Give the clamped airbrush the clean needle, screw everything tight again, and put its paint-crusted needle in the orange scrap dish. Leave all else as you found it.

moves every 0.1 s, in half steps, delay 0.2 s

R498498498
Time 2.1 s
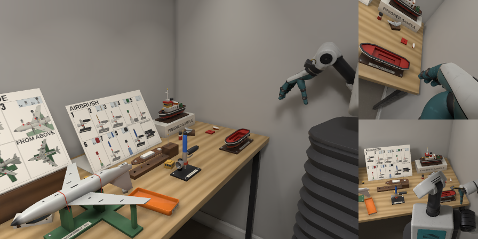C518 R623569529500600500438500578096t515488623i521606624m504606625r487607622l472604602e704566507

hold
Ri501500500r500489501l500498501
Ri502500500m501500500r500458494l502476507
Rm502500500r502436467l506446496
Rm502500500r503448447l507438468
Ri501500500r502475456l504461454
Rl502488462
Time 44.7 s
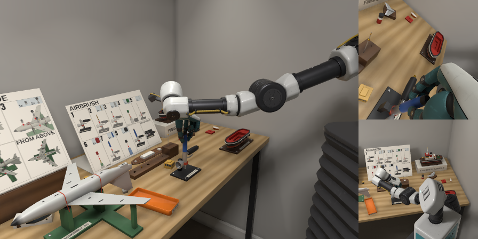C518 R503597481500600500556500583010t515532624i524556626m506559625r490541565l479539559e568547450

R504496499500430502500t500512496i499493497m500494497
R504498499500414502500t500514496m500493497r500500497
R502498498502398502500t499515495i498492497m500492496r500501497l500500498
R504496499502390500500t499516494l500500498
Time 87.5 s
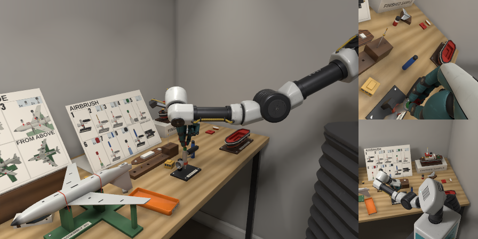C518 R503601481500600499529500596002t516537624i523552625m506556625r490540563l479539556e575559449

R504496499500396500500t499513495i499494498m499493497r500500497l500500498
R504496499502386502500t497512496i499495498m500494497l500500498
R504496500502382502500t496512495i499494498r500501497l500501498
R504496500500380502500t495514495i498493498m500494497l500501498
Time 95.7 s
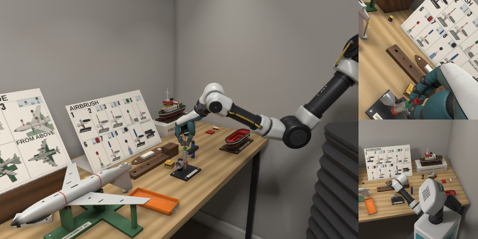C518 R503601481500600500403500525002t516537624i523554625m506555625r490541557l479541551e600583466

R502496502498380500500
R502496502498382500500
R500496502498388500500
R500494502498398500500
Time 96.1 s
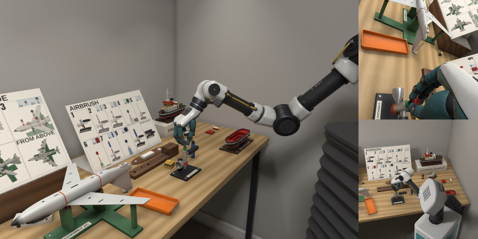C518 R503601481500600501416501445002t516537624i523554625m506555625r490543556l478542551e596576483

R500494502498418498500
R500494500498438498500t497511496
R500496500498448498500
R502496500498452500500
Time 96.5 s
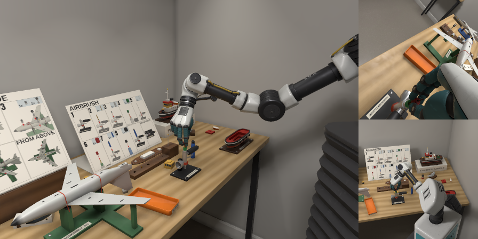C518 R503601481499600501471501404002t515538624i523555625m506555626r490543556l478542550e582562483

R502494498500456500500i499495499m500494497
R502494498500474500500
R502494498500490498500t499509497i498493498
hold
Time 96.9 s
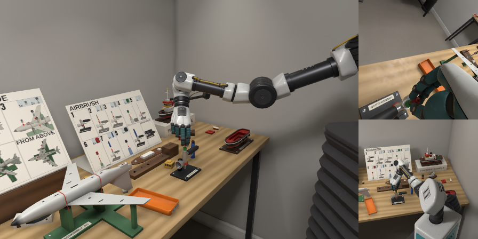C518 R503601481499600500507500400002t514539624i524555626m506555626r490543556l478542550e571547479

hold
Rt499508497i499494497
R502494496500498500500t500504499i500497499m500497499
Rt500499500i500501500m500501500
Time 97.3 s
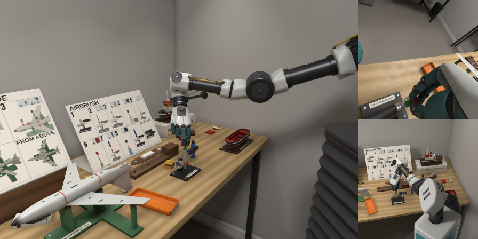C518 R503601481500600500509500400002t514539624i524555626m506555625r490543556l478542550e570545478

R504494497500498498500t500497500i500503500m500503500
R504494497500498498500t499496500i500504500m500505500
R504494497500500498500t500493500i500507500m500507500r500499502l500500502
R504496497500514500500t501496500r500498506l500499503
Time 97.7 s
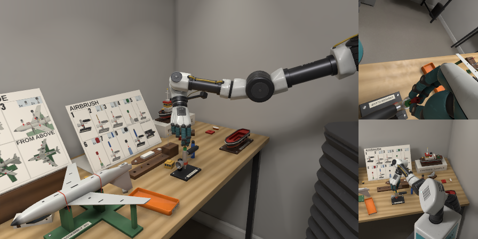C518 R503601482500600500511500401006t514536624i525558626m506557626r490543556l478542550e570544478

R504496497500530500500t501497500i499504499m500503499r500498504l501498506
R506496499500540500500i499500500r500497504l500499503
R506494499500542500500m500499500r500498504l501498503
R504496499500540500500i500499500l501499503
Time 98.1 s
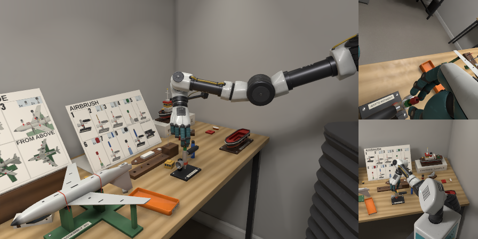C518 R503601481500600500498500400017t514532624i524564625m506563625r490541560l479540555e575553480

R502498496500546500500
R502498498500566500500r500500502l500500502
R504498497500586500500r500501501
R504496497500600502500r500501501l500500501
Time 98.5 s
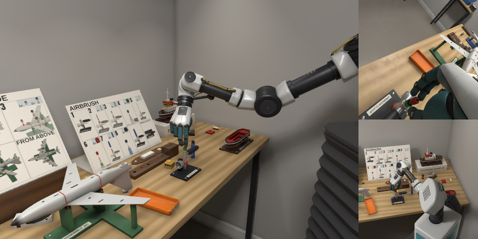C518 R503601481500600501473501404016t515531624i524563625m506563625r490539564l479539558e581561483

R502496496500608502500r500501501l500500501
R503496494500616502500
R501496494500620500500
R500496496500620500500
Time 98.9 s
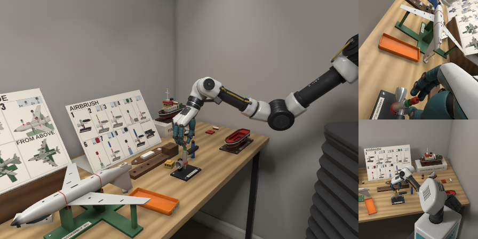C518 R503601481500600500414500449016t515531624i524563625m506562625r490540566l479539559e598578481

R500498498500620500500
R500498496502622500500
R500498496502622498500
R500496496502622498500
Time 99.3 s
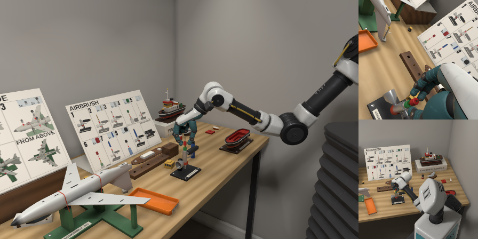C518 R503601481500600499404500528016t515531624i524563625m506562625r490540566l479539559e599583463

R500496496502620498500
R500496496502620498500
R500496496502618498500
R502496498502608498500
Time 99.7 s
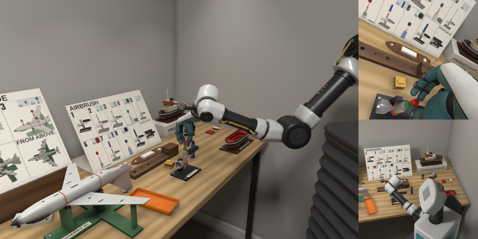C518 R503601481499600499447501585016t515531624i524563625m506562625r490540566l479539559e592578453

R502494498500594498500
R502494498500582498500
R502494500500566498500
R504494499500538500500
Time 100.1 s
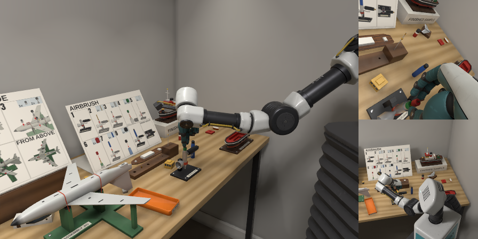C518 R503601481500600500525500597016t515531624i524563625m506562625r490540566l479539559e575559449

R504494499500514500500
hold
hold
Rt500502500i500497500m500496500
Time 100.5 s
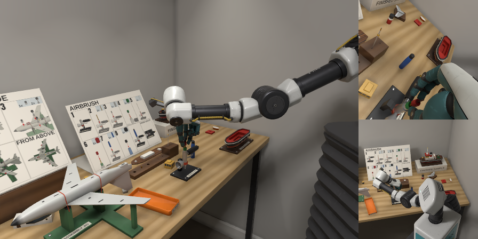C518 R503601481500600500547500588016t515531624i524563625m506562625r490540566l479539559e571552450

Rt500504500i500495500m500495500
Rm500495500
Rt500504500i500495500m500495500
Rt500499500i500495500m500495500
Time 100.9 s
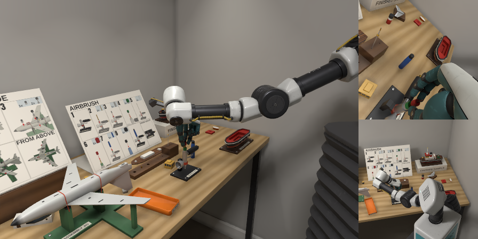C518 R503601481500600500547500588012t515533624i524560625m506560626r490540566l479539559e571552450

Ri500495500m500497500
Ri500495500m500500499
Rt501504499i499499499m500497498
R502498496500498500500t501507499i499499499m500496498r500500498l500501498
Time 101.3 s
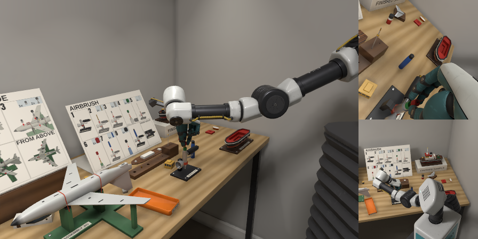C518 R503601481500600500547500588007t515533624i524554625m506556626r490540566l479539559e571552450

R500496496500476500500t501507499r500500497l501500497
R502496496500450500500t500507498i499498499m500495498l501500497
R504496499500430502500t500507498i499497499r500500497l501501498
R504496499500414502500t500508497i499496498m500493497r500500497l501500498
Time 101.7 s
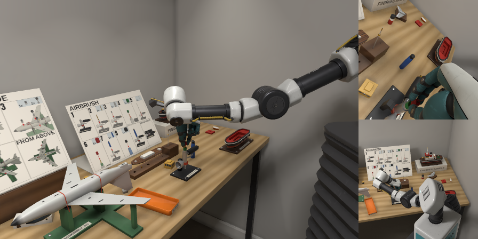C518 R503601481501600500538500592004t515535624i523553625m506556626r490540564l479539557e574558449

R504496499500398500500t500509497i499495498l500500498
R504496499502386500500t500511497m499493497r500500497l500500498
R504496499502380500500l500500498
R504496499500380502500r500501497l500501498
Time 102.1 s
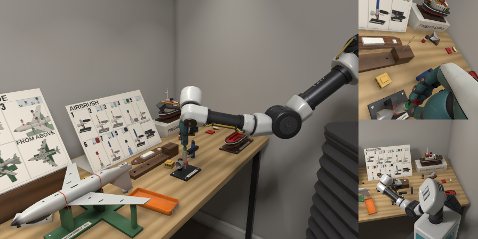C518 R503601481500600499487501599003t516536624i523553625m507555625r490540561l479539555e585571450

R504496500500380500500t499510496l500501498
R504496500500380500500
R502496500500380500500t498510496r499501499l500501499
R502496500500378502500
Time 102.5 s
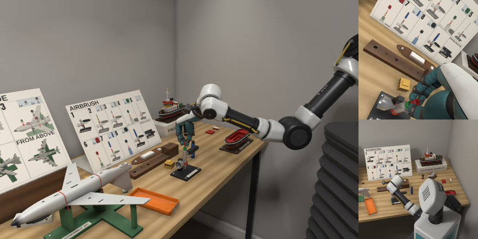C518 R503601481501600500413501549003t516536624i523554625m506554625r491541558l479541552e599583462

R504496502498380502500
R504496502498380500500r500501499l500501499
R502496502498380498500
R502496502498382498500
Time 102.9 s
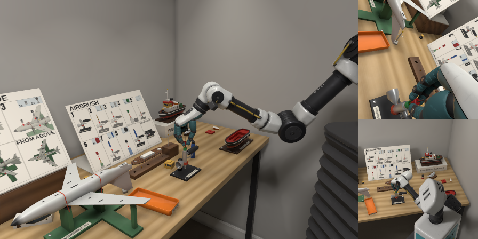C518 R503601481500600501405500469002t516536624i523554625m506554625r490542557l478541552e598578480

R502494502498386500500
R502494502498400500500
R502494502498422500500
R502494502498442498500t497509497r500501500
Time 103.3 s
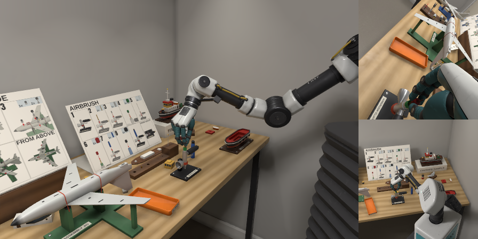C518 R503601481499600501455501410002t516537623i523554625m506554625r490542556l478542551e585565484

R502496500498450498500
R502496500500452498500
R502494500500460498500
hold
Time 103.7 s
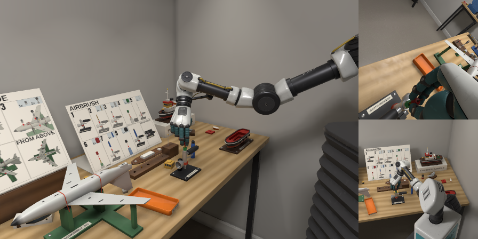C518 R503601481499600500495500400002t514537623i524554625m506554625r490543556l478542551e574551480

hold
hold
R504494499500498500500t499506498i499495498m500495497
Rt500502499i500498499m500498499
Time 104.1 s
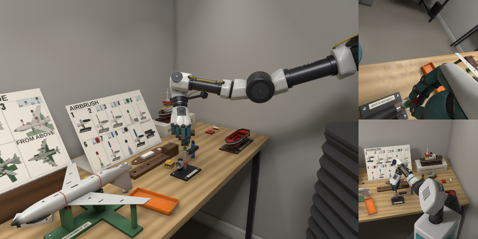C518 R503601481500600500509500400002t514538623i524555625m506554625r490543556l478542551e571545478

Rt500499500i500501500m500501500
R502494498500498498500t500497500i500503500m500503500
Rt500495500i500505500m500505500
Rt500496500
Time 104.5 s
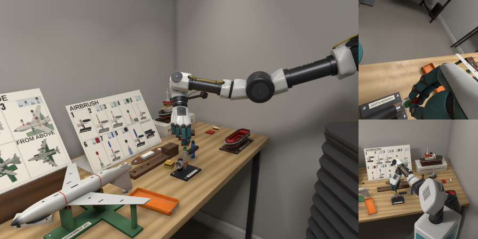C518 R503601481499600500510500401003t514537623i524555625m506555625r490543556l478542551e570545478

R504496497502514500500t500499500i499502500
R506496497502530500500t500501500
R508498499500540500500
R506496499498542500500t500500501i500501500m500503500r500499502l500499501
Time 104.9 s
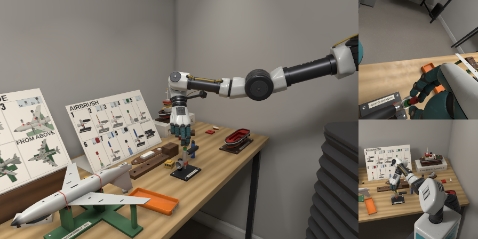C518 R502601481500600500505500400012t514533623i524561625m506560625r490543556l478542551e573550479

R504496499498542500500t500499501i500502500r500500504l501498505
R504496497500550500500t501498501r500499504l500498503
R502496498500570500500r500498507l501498505
R504498497500592500500m501500500r500498505l500500503
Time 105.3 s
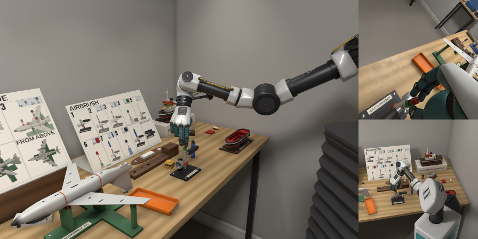C518 R503601481500600500480500402013t514533624i524561625m506562625r490542558l478541552e579559482

R504496497500606500500t500499500r500499504l500500503
R504496497500612502500r500500502l500500502
R501496494500616502500
R501498494500618500500
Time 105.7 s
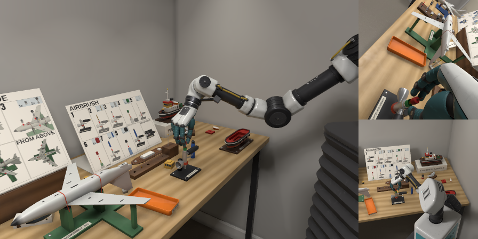C518 R503601481501600500423501436016t515532624i524563625m507563625r490540565l478540557e596576484

R499496496500620500500l501500501
R500496498502620500500
R500498496502622498500
R502498496502622498500
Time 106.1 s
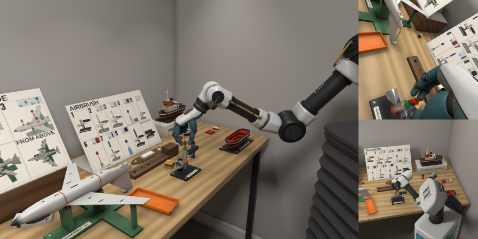C518 R503601481500600499400500502016t515531624i524563625m507563625r490540566l479539559e600582472

R500496496502620498500
R500498496502620498500
R500496496502618498500
R500496496502618498500
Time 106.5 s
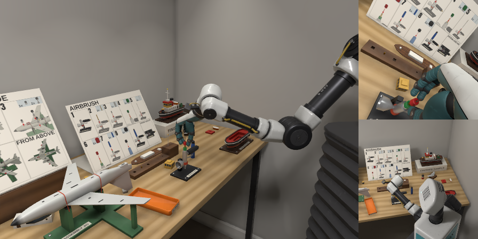C518 R503601481500600499434501575016t515531624i524563625m507563625r490540566l479539559e595580455

R500494498502606498500
R502494498500590498500
R502494498500578498500
R504494500500560498500
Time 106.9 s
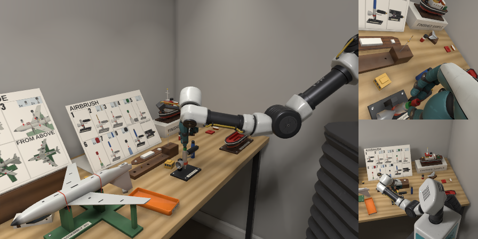C518 R503601481499600500514500599016t515531624i524563625m507563625r490540566l479539559e577562449

R504494499500532500500
hold
hold
R502494498500500500500
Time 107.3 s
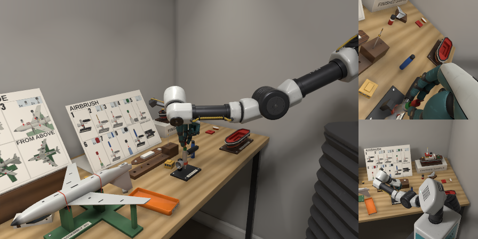C518 R503601481500600500547500588016t515531624i524563625m507563625r490540566l479539559e571552450

R502496498
hold
Rt500505500i500495500m500495500
hold
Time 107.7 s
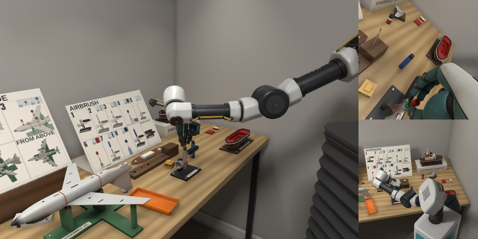C518 R503601481500600500547500588016t515531624i524563625m507563625r490540566l479539559e571552450

Ri500495500m500495500
Rt500505500i500494500m500494500
Rt500499500i500495500m500494500
Rt500499500i500494500m500499500
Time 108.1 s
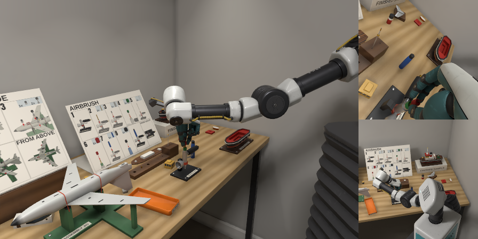C518 R503601481500600500547500588008t515535625i524558626m507558626r490540566l479539559e571552450

Rt500505498i500498499m499497498
Rt501512497i499497498m499496497r500500498l500500499
Rt501515496i499497498m499494497r500500497l500500497
Rt501511497i499498499m500495498
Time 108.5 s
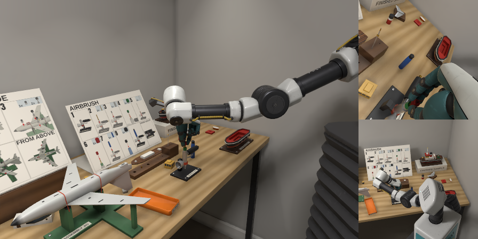C518 R503601481500600500547500588005t515534625i524553626m507556626r490540566l479539559e571552450

R504496499500496500500t500509497i499497499r500500497
R502496498500472500500r500500497l501501498
R504496499500444500500l501501498
R504496499500428500500r500500497l500501498
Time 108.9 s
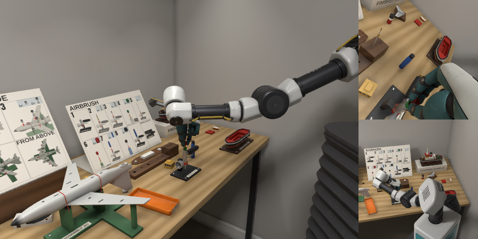C518 R503601481500600500546500589003t516537624i523553625m506556626r490540563l479540556e571552450

R504496499500412500500t500510497m499494497l500500498
R504496499500394500500t500512496i499496498m499493497r500501497l500500498
R504496499502384502500t500513496i499495498l500500498
R504496500502380502500m500493497
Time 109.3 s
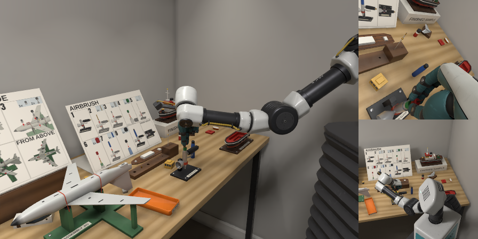C518 R503601481501600499502501600003t516537624i523553625m506556626r490540559l479541554e581567449

R504496500502380502500r499501498l500501499
R504496502500380502500t498512496l500501499
R502496502500380500500
R502496502500380500500
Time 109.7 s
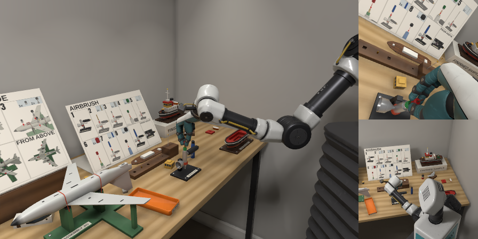C518 R503601481500600500429500571002t517537624i524553625m506555626r490541557l479541552e595580455

R502496500500380500500
R502496502498380500500
R502496502498380500500
R502496502496380500500
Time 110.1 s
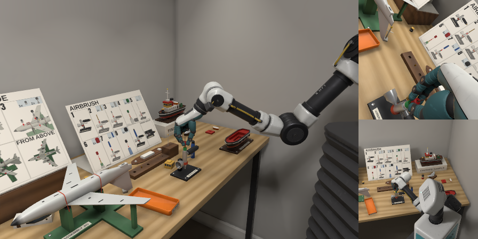C518 R503601481501600501400501495002t516537624i524553625m506555626r490542556l478542551e600582473

R500496502496382500500
R500494502498388500500
R500494502498404500500
R500494500498428500500t497512496r500501500
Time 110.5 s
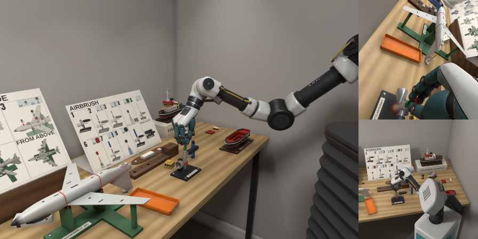C518 R503601481500600501435501424002t516538624i524553625m506555626r490542556l478542551e592571485

R500494500498444500500
R502496500498450500500
R500494500500450498500
R502494498500466498500
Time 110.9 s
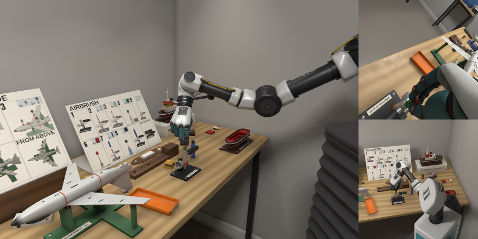C518 R503601481499600500484500401002t516538624i524554625m506556626r490542556l478542551e579558482

R502494498500484498500t496510496m499492496
hold
R502494498
hold
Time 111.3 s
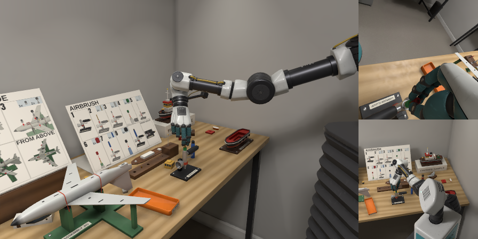C518 R503601481500600500509500400002t515538624i524554625m506556626r490543556l478542551e570545478

Rt498506498i499497499m500495498
R502494498500500500500t500501500i500499500m500499500
R502494498500498500500t500498500i500502500m500502500
Rt500496500i500504500m500504500
R502496496500498500500t500494500i500508500m500506499r500499501l500499501
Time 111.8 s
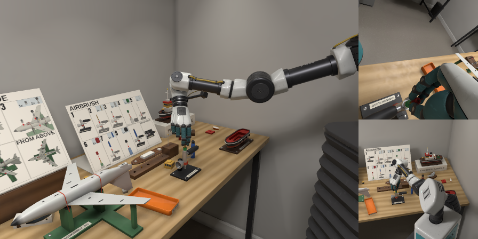C518 R503601481500600500510500400003t515538624i524554626m506557626r490543556l478542551e570545478

R502496496500498500500i500507499r500499504l500499504
R502494496500504500500t500497500i499506499l500499503
R504494497500520500500i499501500m501500500r500499507l501499505
R506496499500534500500l501499504
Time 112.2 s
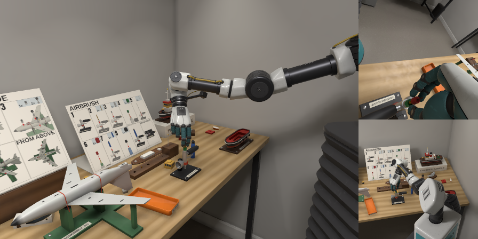C518 R503601482500600500511500401014t515532624i524562626m506562625r490542557l478541552e570544478

R508496499500540500500r500499505l501499504
R506496499500542500500r500500502
R504498497500542500500r500500502
R502498496500554500500r500500501l500500501
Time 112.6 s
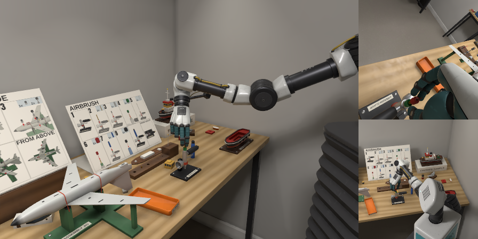C518 R503601482500600500492500400016t515532624i523563625m507563625r490541564l479539558e576554481

R502496496500576500500
R504496497500596500500
R504496497500608500500
R502496496498614502500
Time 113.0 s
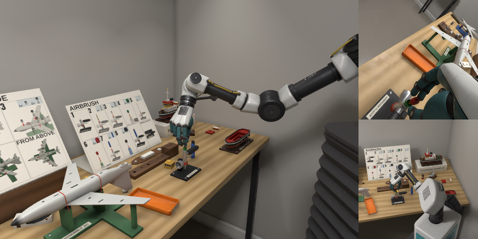C518 R503601481500600501455501411016t515532624i523563625m507562625r490540566l479539559e586566485

R500498496500618502500
R500498496500618500500
R500498496500622500500
R500496496502620500500
